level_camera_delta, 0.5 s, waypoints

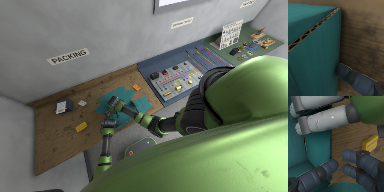R -311 826 271, -61 74 -28, -57 -65 -50, 4, tips 0 -5 141, 12 16 146, -12 16 147. L -292 899 227, 7 90 42, -85 27 -46, 2, tips 0 6 140, 12 -13 146, -12 -14 146. Base. Camera 920, 0 87 50, 100 0 0

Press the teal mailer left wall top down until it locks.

R500512498500500499544t500456508i500500500m500500500 L500500500498500500498t500492497i500506498m500506498 B500500500
